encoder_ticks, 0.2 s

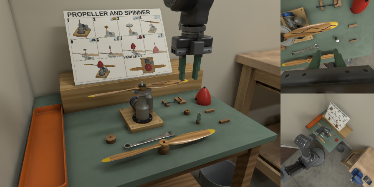R joints -16 34 93 0 53 -157, 520 61 181, 0 0 -100, -12 -99 0, 34. Torso joints 494. Base. Camera 17 411 396, 85 -32 -42, -35 -94 -1
1869,2435,3101,2046,2653,262,34,494,0,0,2048

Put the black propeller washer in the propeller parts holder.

1809,2467,3022,2046,2700,339,34,494,0,0,2048
